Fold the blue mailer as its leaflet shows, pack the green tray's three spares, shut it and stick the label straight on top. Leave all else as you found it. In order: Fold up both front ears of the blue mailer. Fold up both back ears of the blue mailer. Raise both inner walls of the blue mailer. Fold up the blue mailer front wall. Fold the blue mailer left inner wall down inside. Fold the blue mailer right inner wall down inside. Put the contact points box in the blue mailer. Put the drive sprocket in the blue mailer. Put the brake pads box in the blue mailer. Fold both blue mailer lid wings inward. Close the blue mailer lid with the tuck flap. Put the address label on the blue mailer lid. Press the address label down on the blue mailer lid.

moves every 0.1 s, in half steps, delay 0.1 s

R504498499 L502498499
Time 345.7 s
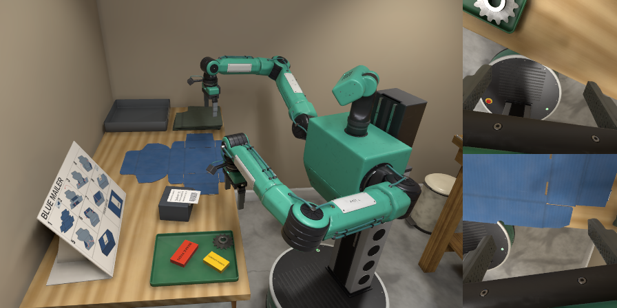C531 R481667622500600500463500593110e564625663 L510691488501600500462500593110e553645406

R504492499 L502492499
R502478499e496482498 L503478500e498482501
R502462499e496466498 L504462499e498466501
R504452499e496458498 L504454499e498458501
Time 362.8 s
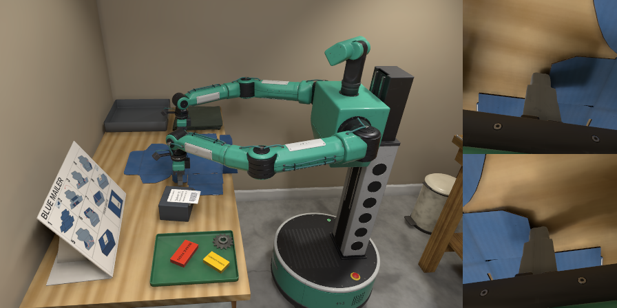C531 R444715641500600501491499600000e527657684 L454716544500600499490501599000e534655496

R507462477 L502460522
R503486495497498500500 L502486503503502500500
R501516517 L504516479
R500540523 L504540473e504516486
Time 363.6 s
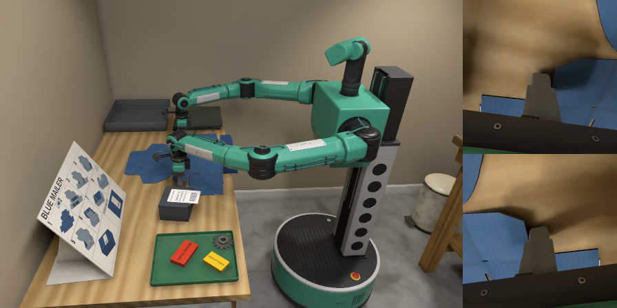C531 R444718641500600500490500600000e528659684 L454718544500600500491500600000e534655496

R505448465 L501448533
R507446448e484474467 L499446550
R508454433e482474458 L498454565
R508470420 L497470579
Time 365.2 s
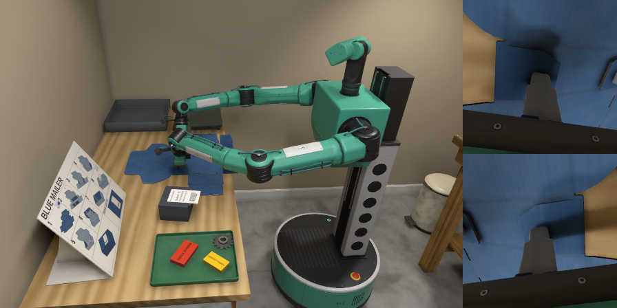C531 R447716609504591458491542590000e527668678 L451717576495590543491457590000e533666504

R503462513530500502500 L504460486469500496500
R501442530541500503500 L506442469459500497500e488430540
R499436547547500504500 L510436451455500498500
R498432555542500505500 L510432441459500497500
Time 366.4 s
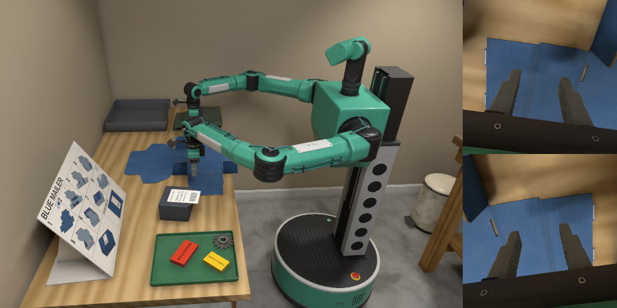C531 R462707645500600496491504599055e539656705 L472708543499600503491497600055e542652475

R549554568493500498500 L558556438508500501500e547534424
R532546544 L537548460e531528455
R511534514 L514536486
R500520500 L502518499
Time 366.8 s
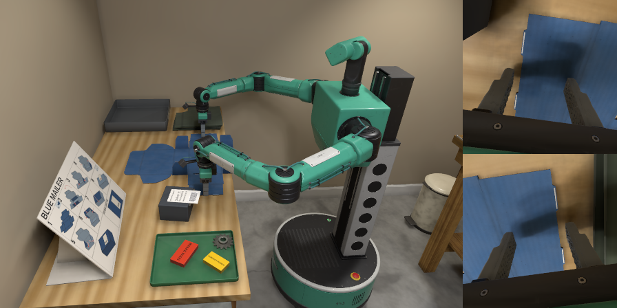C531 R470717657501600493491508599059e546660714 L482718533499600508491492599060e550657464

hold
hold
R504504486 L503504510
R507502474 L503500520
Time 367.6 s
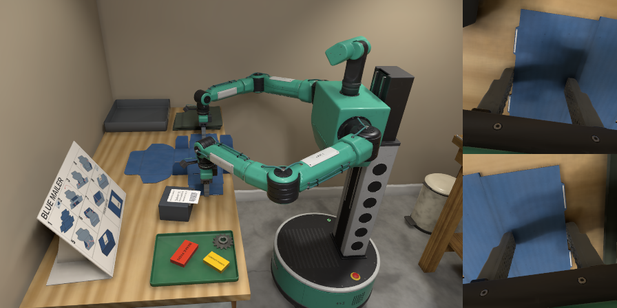C531 R470719655501600494491506599061e545661713 L482719536499600507491493599061e548658466

R505456481 L501456514
R506442472e490478490 L501442524
R505438458e483476482 L500438538
R504450456e481480479 L500452541
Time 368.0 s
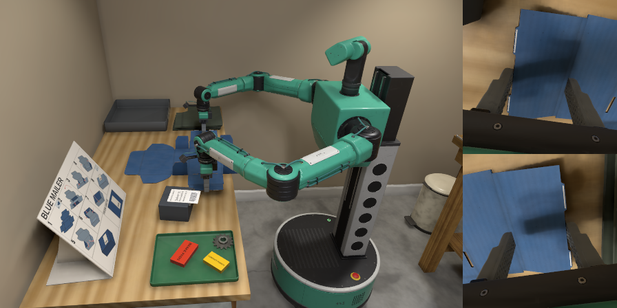C531 R471710652501600494491506599061e544656712 L482710538499600506490494599062e547653468

R501494494 L502494503
R497540538 L505540458e519520472
R497560541 L504560456e520524471
R501554520 L504554479
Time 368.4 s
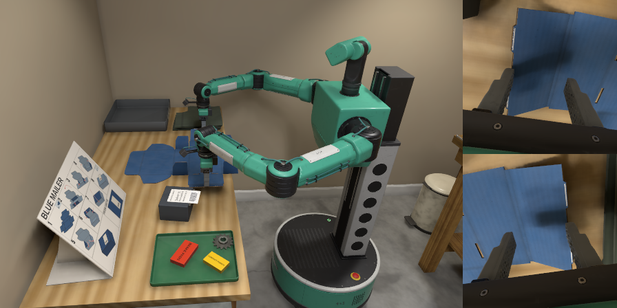C531 R470712654501600493491507599059e545658713 L482712535499600507491493599060e549655465

R503526498 L502526503
R503496485 L501496514
R504470479 L501472517
R504456476 L501458520
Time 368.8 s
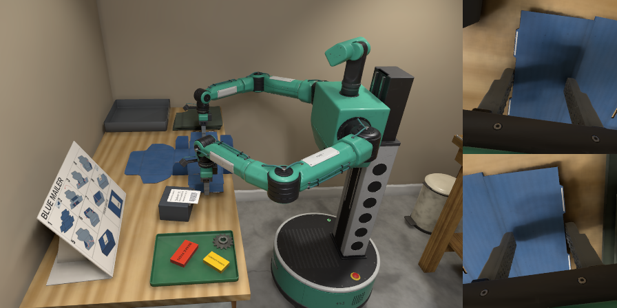C531 R470716654501600493491507599061e545659713 L482716536499600507491493599061e548655466

R505454468 L500456528
R504462463498500501479 L499462534502500499478
R504484466500500500500e486492483 L501482533500500500500
R505506471503498500464e486498483 L500506526497500500460
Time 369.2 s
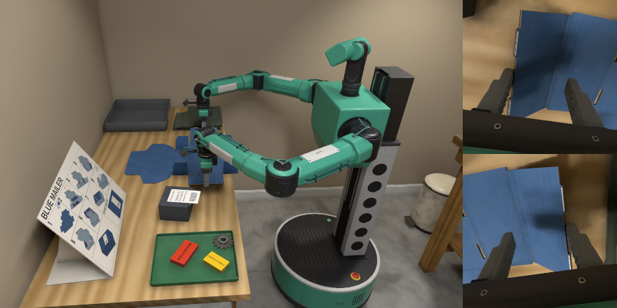C531 R471707649500600494491506599041e543656711 L481708541500600507490493599051e545652470

R504522476508498501500e484502480 L501522520492500499475
R503526482511500501492 L500526516489500499491
R503514490 L500514510
R503506495503500500488 L502508503498500501487
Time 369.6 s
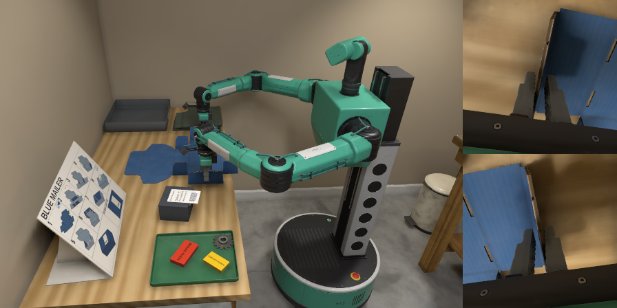C531 R471711644500600500490500600012e541657708 L481712545500600500490500600013e543653474

hold
R501496502 L502496499
R502482499 L501480502
R503462495 L501462504
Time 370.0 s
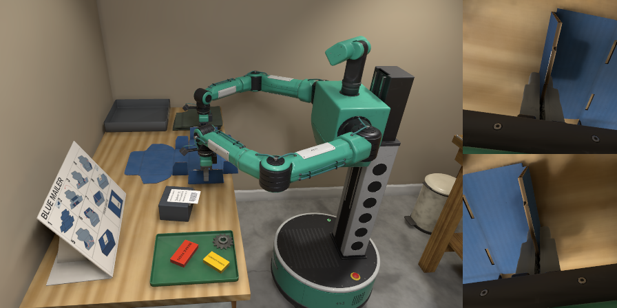C531 R471711644500600500490500600002e540656707 L481712546500600501491499600002e543652475

R505446483 L501446514
R504440476 L500442523
R504460479 L501460520
R503484490
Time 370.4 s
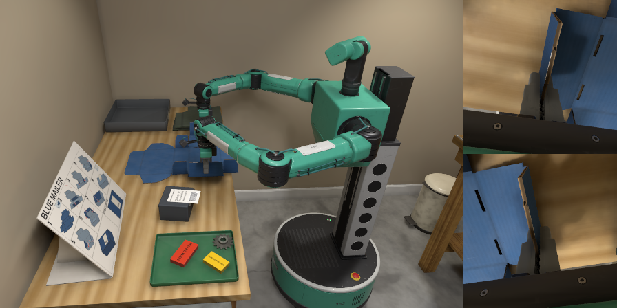C531 R472701641500600501491499600002e539653705 L481702549500600500490500600002e541648477

L501496502
hold
R502494493 L502494503
R504476473 L500476523
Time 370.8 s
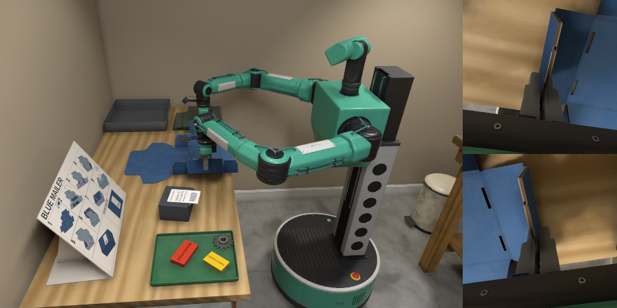C531 R472701641500600500491500600002e539653705 L481701549500600500490500600002e541648478

R505460452 L498460545e479478545
R507460441503500500500 L498460558496500501500e475470561
R509472437507500499500 L497472561492500499500
R509484437514500502500 L497484561486500498500
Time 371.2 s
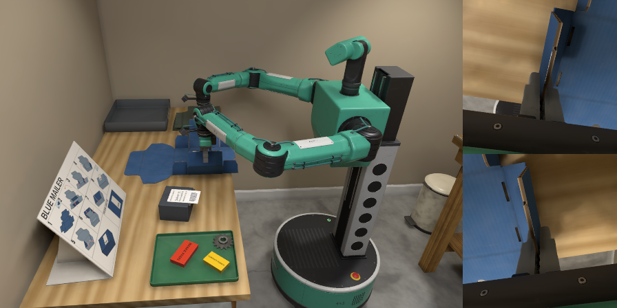C531 R473694631499600502491498600002e534649697 L480694559500600497490503599002e537643488

R506492449514500502500e472482446 L497494548487500500500
R502498499492500499500e504498505 L503500500510500503500e503510488
R499502550465500497500 L507504448537500504500
R499512575451500496500 L509510421549500504500
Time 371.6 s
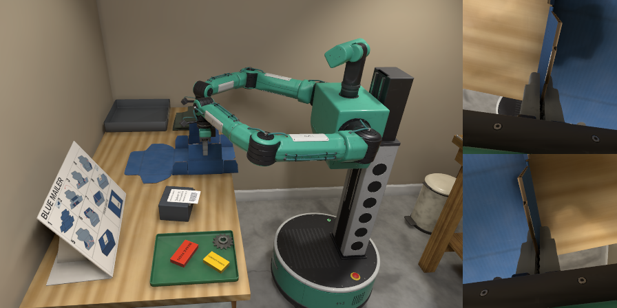C531 R473693625499600507490493599002e532648693 L479694565501600494490506599002e535643494

R498528571453500496522 L509526424547500504522
R496520547468500498500 L504520451531500504500
R497504522483500498519 L503506475517500502516
R501474517489500499500 L505474483511500501500
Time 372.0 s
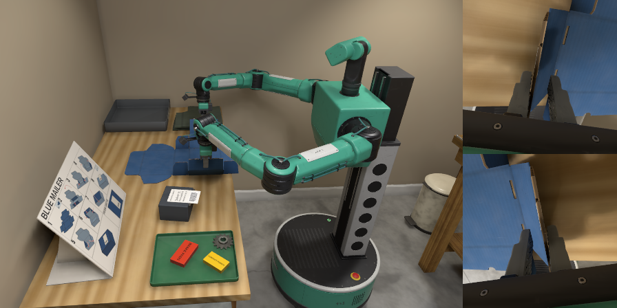C531 R472697638502597474490526596026e543656711 L481698551498597526491474596026e546653468

R501448524 L504446476508498501500
R501432524e501488502 L506432475503498500500e505468491
R502434512506496501510e490466490 L512436486494506499495
R500462477509468508500e475468472 L536466507487530503500
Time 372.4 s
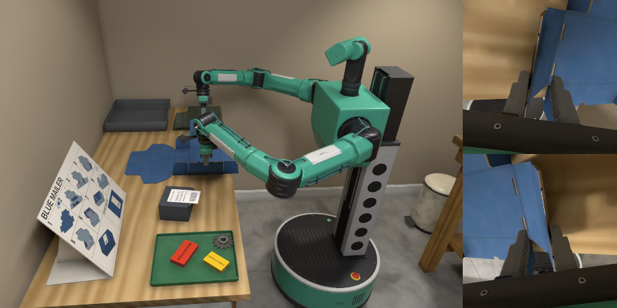C531 R472687643503596471490529595035e544652712 L481687547497596529491470595026e548648465

R496488444510438515511e464484455 L565496530485556507493
R497506428510422515500 L581512541485568510500
R496504427510420515511 L582512542485570510495
R497502428508422517500 L582510542485570507500
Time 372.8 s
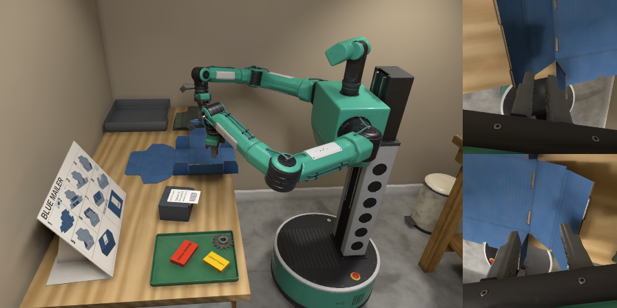C531 R471684634504597478453522586047e538650705 L492686552501598520525480595014e547647467

R498504427508420517511 L584510541485572507500
R496510424508420517500e464496439 L582512542483572508500e484488528
R493520421508424517504e467498437 L578516540483570508492
R491546418503438513500e471512438 L567530536488572507500
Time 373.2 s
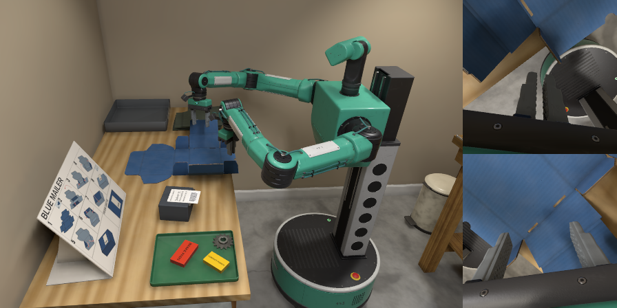C531 R469686616503599487408507539073e529649689 L511689562502600506575494566000e543644474

R490574416499454508504e475534436 L552552530491570505500e490514513
R488586418497464505500e476546435 L530578522494568502500e488544520
R491588418497468505503e479546432 L512588516498560501500e490556516
R491590418497472505500e482546430 L506572508500538500500
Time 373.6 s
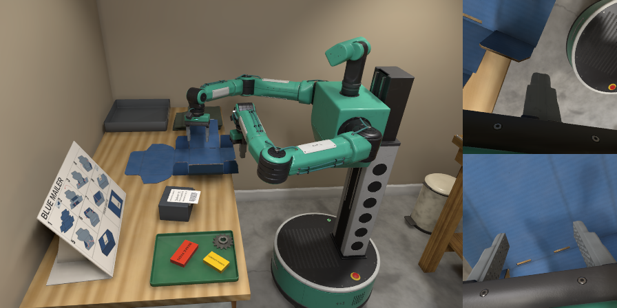C531 R467702599501599488400502506080e525657676 L520702568500600500598500520000e541652478

R491586425498474504500e488542433 L504538502
R497566454497482502500 L503514500
R499544486498494501500
R501520502
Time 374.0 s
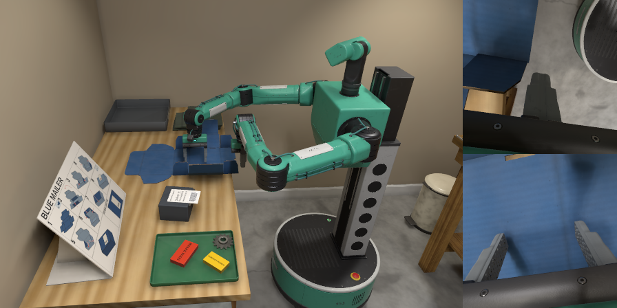C531 R466718586502599486401500490080e523664667 L521710569500600500600500509000e541655478

hold
hold
hold
hold
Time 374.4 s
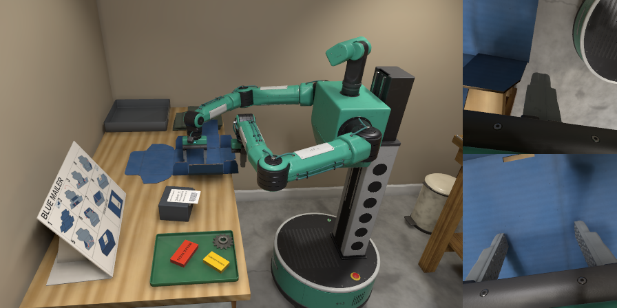C531 R466718586501599486400500490079e523664666 L521710569500600500600500510000e541655478

hold
R501514502 L489496499
R501516502 L478490497
L469476496500498500500
L461462496
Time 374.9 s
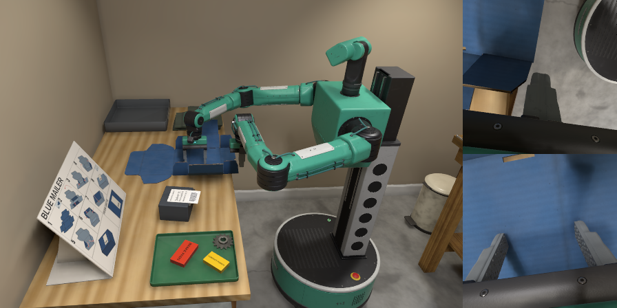C531 R466718586501599486400500490079e523664666 L518708568500600500600500510000e541654478

L448460495
L439466495
L437478494
L446490500500500503536
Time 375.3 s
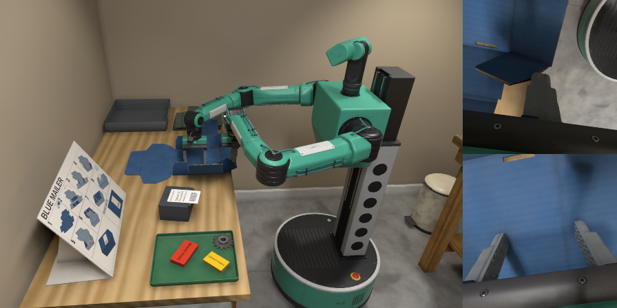C531 R465718586501599486400500490079e523664666 L509701567501600500599499510000e540651480

L495504535499500508500
L541516574498500517540e482498542
L553542599499500524526e475506566
Re503510500 L533562599499500524500e474518577
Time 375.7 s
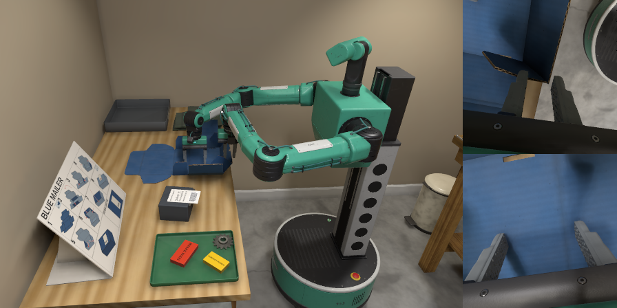C531 R465718586501599486400500490079e523664666 L509701577492600499599508510044e536650490

L513568574499500518500
L496560544500500516493
L480524516499500521500
L470490504498500527486
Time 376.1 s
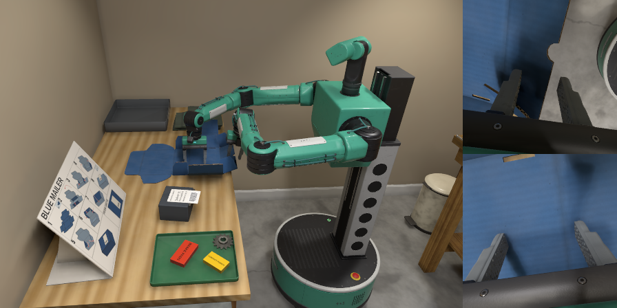C531 R465718586501599486400500490079e523664666 L510713590480598497597520510036e533654499

L472478497498500530500
L472486494498500530493
L473494496497500528500
L473500496497500525496
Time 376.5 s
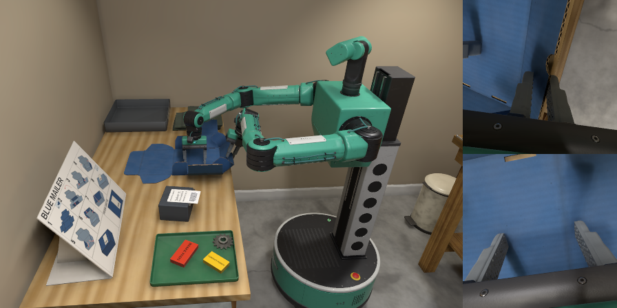C531 R465718586501599486400500490079e523664666 L505711590458591496590542509017e533650500

hold
L493502498499500506487
hold
hold
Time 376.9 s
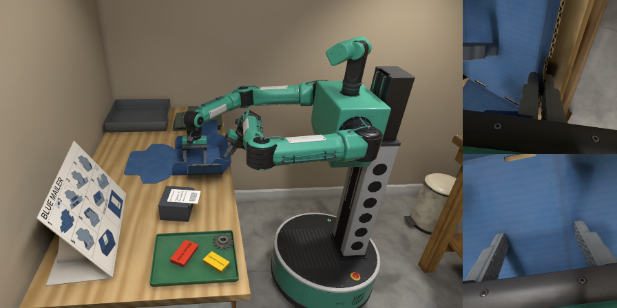C531 R465718586501599486400500490079e523664666 L502711590450586495586551508003e533650501

hold
R504512505500500500504 L502502499500498497500
R493488521503500500500
R480464542506500501508 L502502499501498494500
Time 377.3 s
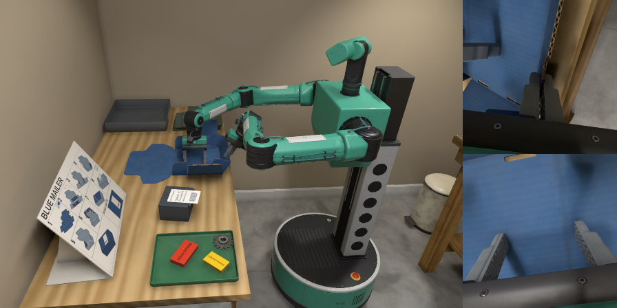C531 R465718586501599486400500490083e523664667 L502711590449586495586551508003e533650501

R461458567508500501500 L498500497503500478500
R449474584511500501507 L492498496503500459500
R443490592514500502500 L488498497505498448500
R444492596514500502500e497478500 L486500498506498444500
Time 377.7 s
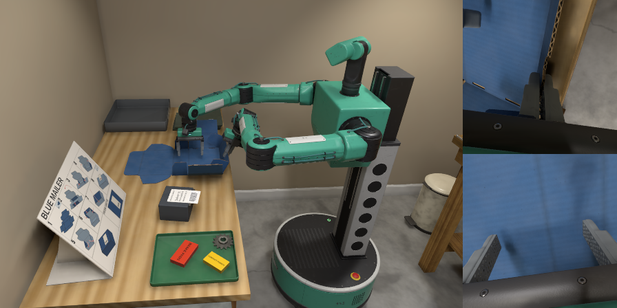C531 R456713601501600493400500490098e523659669 L500710590466594496594534509003e533651500

R456492596 L488502497506500449500
R471494595506500501500 L490504497506500459500e497516518
R486496562 L497504500504500476500
R498498520501500502503
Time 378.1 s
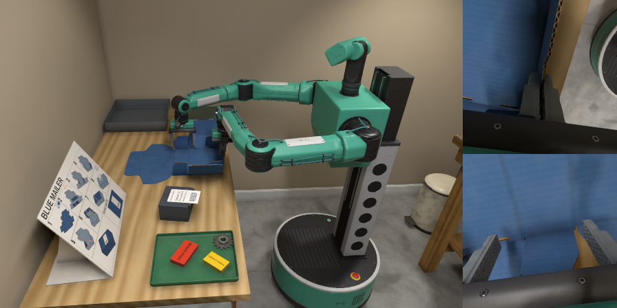C531 R446712621500600499401500490098e524656674 L497709590498600499599502510003e532653503

R503498500501500502500
L506506498502500496500
hold
hold
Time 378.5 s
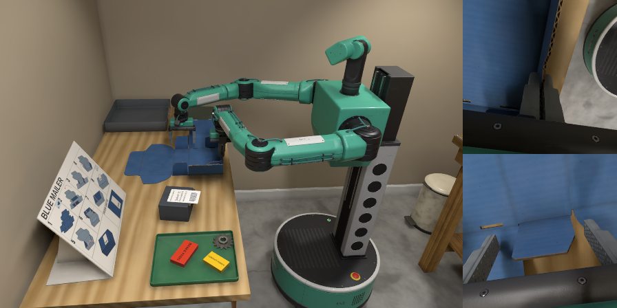C531 R446711622500600500401500490101e524656674 L496709590499600500599501510003e532653503

R512498496 L502512496
R519498495500500500497 L499518496502498493500
R519492498 L499520496
R516486500500500500497
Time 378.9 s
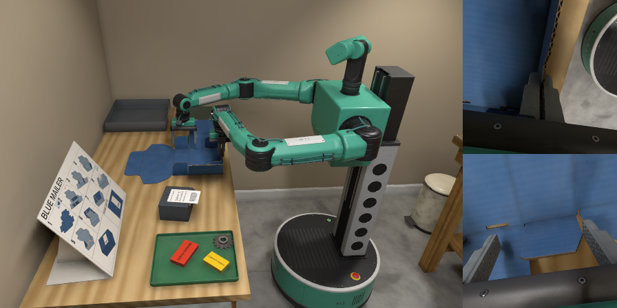C531 R449711622499600500401499490098e525656677 L496709590501600500599499510003e532654503

R514482502 L501520494500500497500
R518482503500500497496
R520482502500498497500
R524482501500498497494
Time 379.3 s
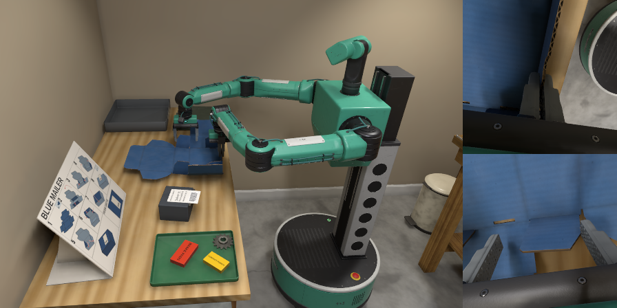C531 R452707622499600500401499489093e526655680 L496709589502600500600498509003e532654503

R527482502
R532484502500500497493
R540484502
R547486504500500497492
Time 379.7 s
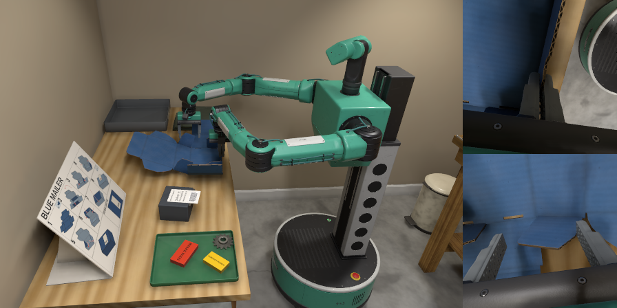C531 R457702623498600500401498489083e528653685 L497709589502600500600498508003e532654503

R554492503
R561500505501500494494
R561510505e515502532
R553520506
